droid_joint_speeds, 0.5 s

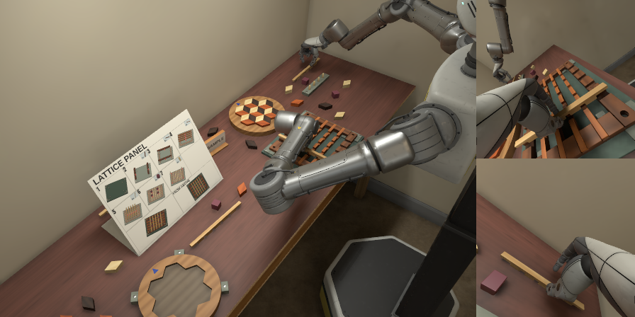R joints 77 55 -131 59 32 2 101, 797 -473 856, 5 0 -100, 100 1 5, 15, tips 15 28 134, 17 73 135, 7 47 80, -11 44 71. L joints 47 47 -69 119 68 -48 -15, 491 38 853, 1 -5 -100, 0 100 -5, 0, tips 17 -42 133, 18 -63 135, 7 -48 68, -11 -47 60. Torso joints 774. Base. Camera -44 1077 1966, 45 -54 -71, -78 -62 -2

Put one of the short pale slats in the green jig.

[0.00, 0.00, 0.00, 0.00, 0.00, 0.00, 0.00, 0.86, 0.000, 0.000, 0.000, 0.000, 0.000, 0.000, 0.000, 0.000, 0.000, 0.000, 0.000, 0.000, -0.03, 0.01, 0.01, -0.02, 0.03, 0.04, -0.04, 1.00, 0.000, 0.000, 0.002, 0.000, 0.000, 0.000, 0.000, 0.000, 0.000, 0.000, 0.000, 0.000, 0.000, 0.000, 0.000, 0.000]
